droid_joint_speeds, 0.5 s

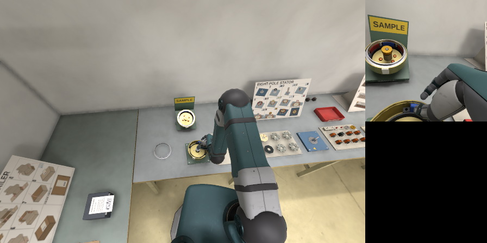R joints -18 68 125 -65 43, 483 177 881, 20 50 -84, 97 -25 9, 5, tips 15 32 125, 16 61 126, 6 43 74. Torso joints 817. Base. Head 14 55. Camera 10 191 1758, 56 14 -82, 24 -97 0

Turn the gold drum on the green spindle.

[-0.12, -0.49, 0.02, 0.94, -0.65, 0.95, 0.000, 0.000, 0.000, 0.000, 0.000, 0.000, 0.000, 0.000, 0.000, 0.000, 0.000, 0.000, 0.000, 0.00, 0.00]
